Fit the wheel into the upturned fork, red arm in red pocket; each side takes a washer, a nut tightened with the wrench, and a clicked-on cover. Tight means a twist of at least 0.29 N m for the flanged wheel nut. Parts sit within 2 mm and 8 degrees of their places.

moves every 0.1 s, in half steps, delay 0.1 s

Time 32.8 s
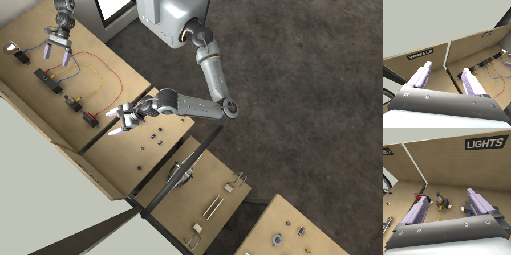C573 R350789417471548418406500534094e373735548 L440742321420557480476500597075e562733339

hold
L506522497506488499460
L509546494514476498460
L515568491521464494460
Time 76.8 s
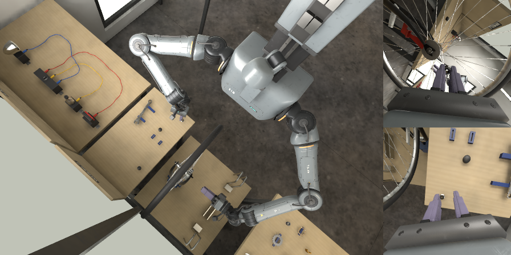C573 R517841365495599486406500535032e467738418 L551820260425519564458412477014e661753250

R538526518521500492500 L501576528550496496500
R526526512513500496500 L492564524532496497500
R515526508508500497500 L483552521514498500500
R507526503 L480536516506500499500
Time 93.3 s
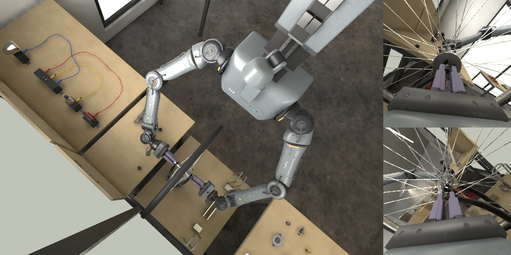C573 R514839296576500436458576450015e485777395 L540839275423500564561470573015e638776261

R502500498578500434500 L498500502422500566500
R502500498578500434500 L498500502422500564500
R502500498580500434500 L498500502420500564500
R502500498573500439500 L498500502427500561500
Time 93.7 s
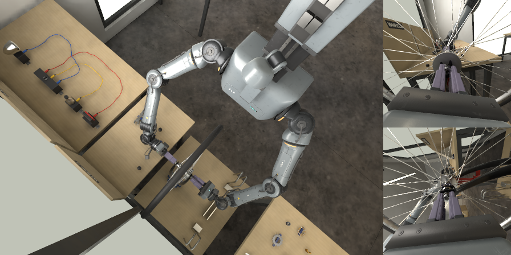C573 R514839296576500435504600505015e485778397 L540839275423500564557546568015e634777262

R502500498544500462500 L498500502456502538500
R502500498516500487500 L498500502484500513500
hold
hold
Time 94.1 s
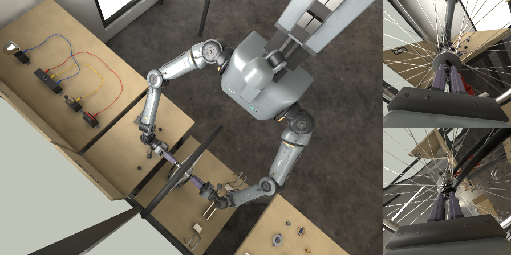C573 R514839296576500436528590533015e486780397 L540839275423500564542575550015e631779264

R502500498498500500508 L498500502502502500508
hold
hold
hold
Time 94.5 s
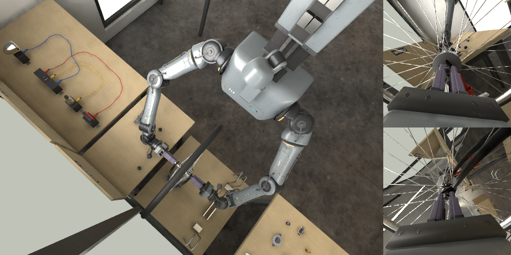C573 R514839296577500436528590533015e486780397 L540839275424500565542575550015e630779264

hold
hold
hold
hold
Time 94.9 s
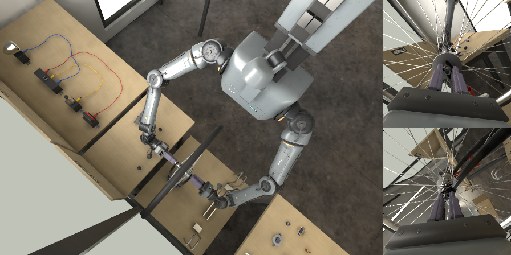C573 R514839296577500436528590532015e486780397 L539839275424500565543575551023e630779264

hold
hold
R498500502495500507500 L500500500505500495500
R498500502467500530500 L500500498534500472500
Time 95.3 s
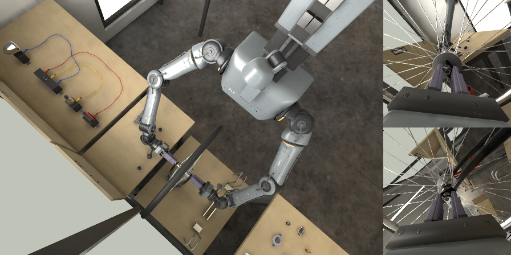C573 R515839296577500436527591532023e486780397 L539839275424500565543574551023e630779264

R498500500436500554500 L500500498564500446500
R498500500423500562500 L502500500576500436500
R498500500422500564500 L502500500578500434500
R500500500422500566500 L500500500578500434500
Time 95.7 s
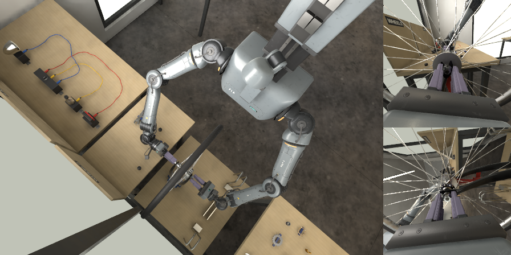C573 R514839296577500436488598486023e485778397 L540839275424500565563522574023e634778262

R500500500420500566500 L500500500578500434500
R500500500420500566500 L500500500580500434500
R502502500422500564500 L500500500578500434500
R500500500422500564500 L500500500578500434500
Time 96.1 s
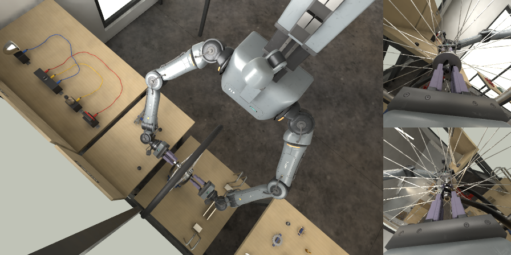C573 R514839296576501436447556437023e484777395 L540839275424499564555446564023e639777261

R500500500420500564500 L500500498578500434500
R500500500420500566500 L500500500578500434500
R500500500422500566500 L500500500578500434500
R500498500422500564500 L500500500578500434500
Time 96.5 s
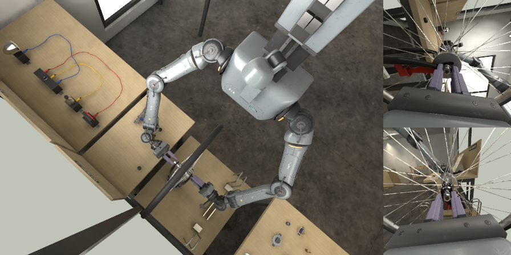C573 R514839296576500436437481425023e485777392 L540839275423500564514402517023e643777261

R500500500422500564500 L500500500578500434500
R500500500422500566500 L500500500578500434500
R500500500427500561500 L500500500573500439500
R500500500453500536500 L500500500545500464500
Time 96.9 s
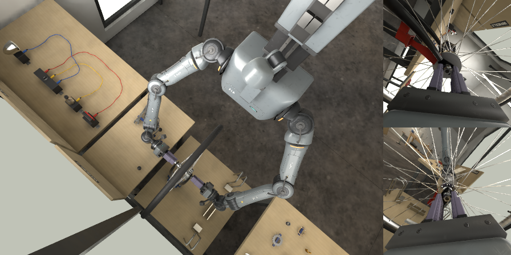C573 R514839296576501435464418456023e487777388 L540839275423500564466415460023e645778262

L500500500516500487500
hold
hold
R500500500500500500500
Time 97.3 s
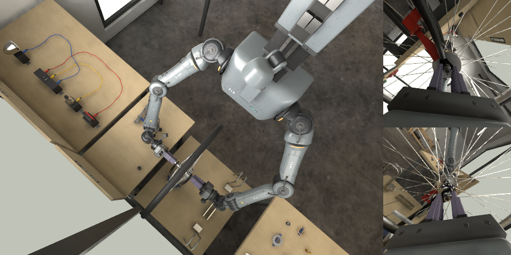C573 R514839296576500435473409468023e488779386 L540839275423500564457426448023e645779263

hold
R500500500500500500490 L500502500498500500490
L500500500
hold
hold
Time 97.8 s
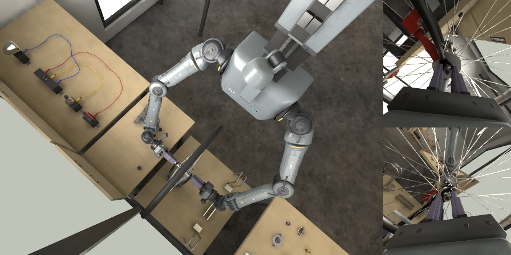C573 R514839296576500435473409468021e488779386 L540839275423500564457425449019e645779263

hold
L500500500
R500500500520500484500 L500500500482500515500
R502500500552500459500 L500500500451500543500
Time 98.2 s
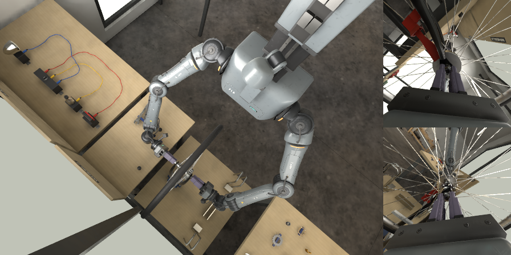C573 R514839296576500435471410467015e488779386 L540839275423500564458424451015e645779263

R502500500571500441500 L500500500429500561500
R502500500578500434500 L498500500422500566500
R502500500578500434500 L498500500420500564500
R502500500578500434500 L498500500422500564500
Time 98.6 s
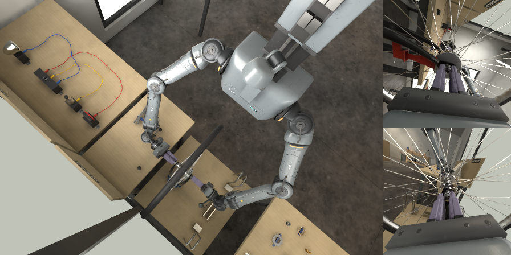C573 R514839296576500435441459430015e486777390 L540839275423500564500400499015e644778262

R502500500578500434500 L498500500422500566500
R502500498578500434500 L498500500420500566500
R502500498578500434500 L498500500420500566500
R502500498578500434500 L498500500422500566500
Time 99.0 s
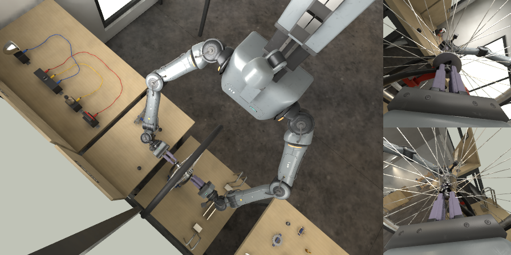C573 R514839296576500436440536429015e485777393 L540839275424500564545429554015e641777261

R502500498578500434500 L498500500422500564500e474500502
R502500498580500434500 L498500500422500564500
R502500498580500436500 L498500502420500566500
R502500498578500436500 L498500502422500566500
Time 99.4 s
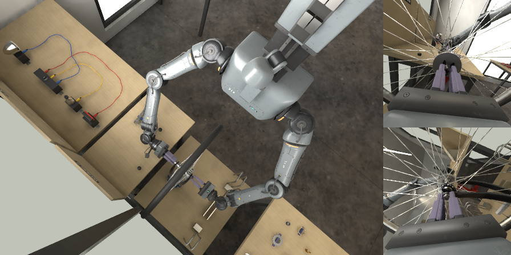C573 R515839296577500436474592469015e485778396 L539839275424500565565499576015e637777261

R502500498578502434500 L498500502422500566500
R502500498578502434500 L498500502422500566500
R502500498560500449500 L498500502440500551500
R502500498529500477500 L498500502471500523500
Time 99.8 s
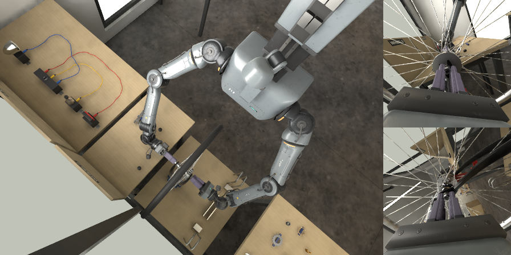C573 R515839296576500435522594526015e486779398 L539839275424500564547568556015e632778264

R502500498507500495500 L498500502493500505500
hold
hold
R502500498498500502508 L498500502502500500508
hold
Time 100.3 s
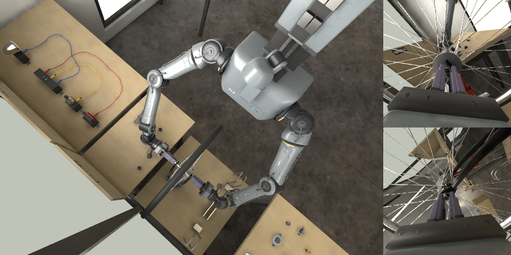C573 R515839296576500435528590533015e486779398 L539839275424500564542575550015e631779264

hold
hold
hold
hold
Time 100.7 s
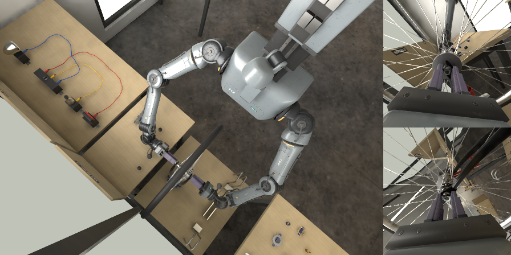C573 R515839296576500435527590533023e486779397 L539839275424500564542575551023e630779264

R498500500480500516500 L502500498517500483500
R498500500448500541500 L502500498549500457500
R498502500429500559500 L502500498573500439500
R498502500422500566500 L500500500580500434500
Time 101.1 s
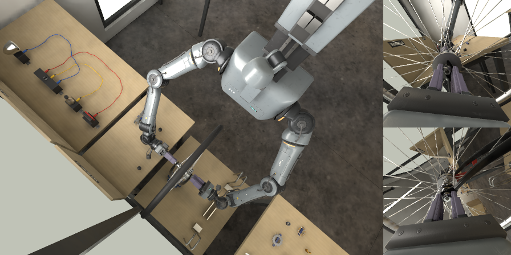C573 R515839296576500435513598515023e486779397 L539839275423500564553558562023e632778263

R498500500420500566500 L500500500578500434500
R500500500422500566500 L500500500578500436500
R502500500422500566500 L500500500578500436500
R500500502422500564500 L500500500578500434500
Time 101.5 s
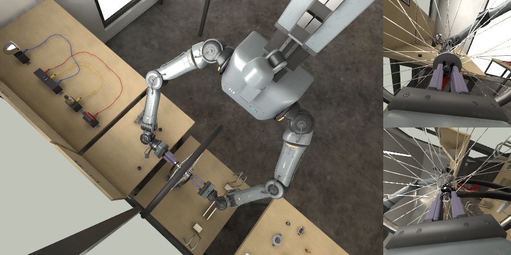C573 R514840296577500436464584458023e485777396 L539839275424500564564483575023e637777261

R500500500420500564500 L500500500578500434500
R500500498420500564500 L500500500578500434500
R502500500422500566500 L500500500580500434500
R500500500422500566500 L500500500578500434500
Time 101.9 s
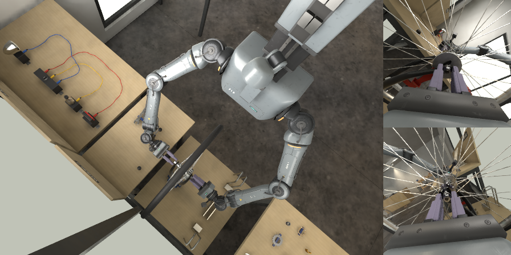C573 R514839296576500436437520425023e485777393 L539839275424500564537418544023e641777261

R500498500422500564500 L500500500578500434500
R500500500422500564500 L502500498578500434500
R500500500422500566500 L502500500578500434500
R500500500420500566500 L500500500578500434500
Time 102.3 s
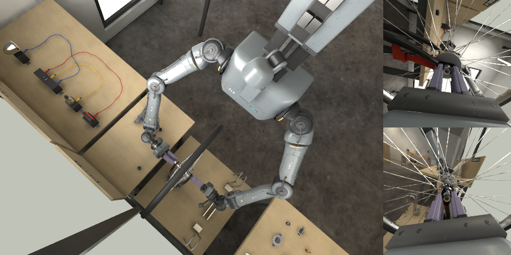C573 R514839296576500435446446436023e486777389 L540839275423500564489401487023e644778262

R500500500438500551500 L498500500560500449500
R502500500471500523500 L500500500529500477500
hold
R500500500
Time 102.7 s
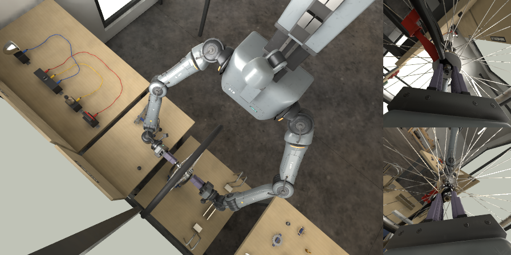C573 R515839296576500435473409468023e488778386 L540839275423500564457425449023e645779263

hold
R500500500500500500490 L500500500500500500490
R500500500
hold
hold
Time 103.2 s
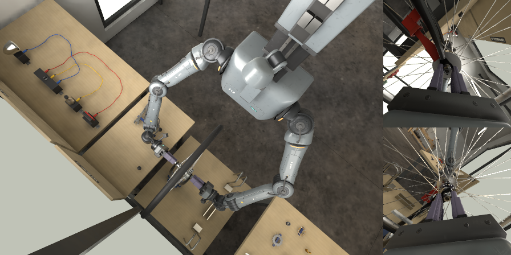C573 R515839296576500435473409468023e488778386 L540839275423500564457426449015e645779263

hold
hold
R500500500518500485500 L498500500482500515500
R500500500549500457500 L498500500450500541500
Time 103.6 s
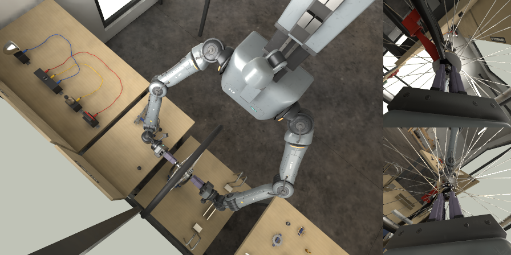C573 R515839296576500435472410467015e488778386 L540839275423500564458424450015e645779263

R500500500573500439500 L498500500427500559500
R500500500578500434500 L498500500420500566500
R500500500578500434500 L498500500420500566500
R500500500578500434500 L498500500422500566500
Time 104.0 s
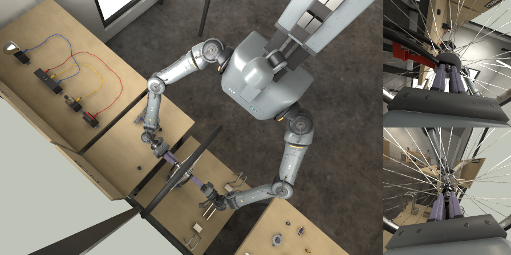C573 R515839296576500435441459430015e486777389 L540839275423500564499400499015e644777262

R500500500580500434500 L498500500422500566500
R500500500580500434500 L498500500420500566500
R500500500578500434500 L498500500420500564500
R500500500578500434500 L498500500422500564500
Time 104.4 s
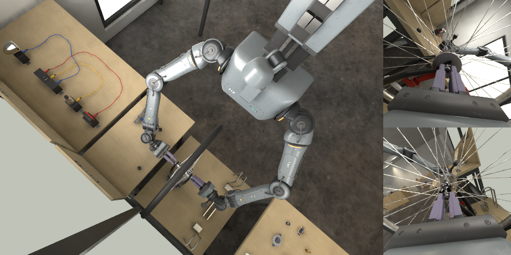C573 R515839296576500436440536429015e485777393 L539839275424500565545429554015e641777261

R500500500578500436500 L498500500422500566500
R500500500578500436500 L498498500422500566500e472504505
R500500498578502434500 L498498500422500566500
R500500498580502434500 L498500500420500566500
